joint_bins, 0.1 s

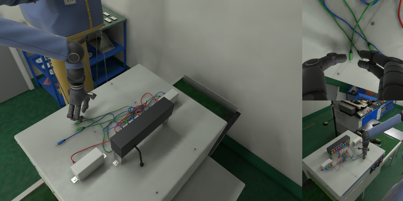R joints 116 51 -132 119 -68 -3 -147, 661 -384 34, 7 -12 -99, 50 -86 14, 30, tips 0 -27 159, 15 25 160, -15 25 160. Torso joints 932. Base. Camera 1302 -660 887, -41 54 -74, 73 68 9

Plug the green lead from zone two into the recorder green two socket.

123 129 131 128 127 124 127 38 128 129 128 128 126 128 128 127 128 128 128 128 128
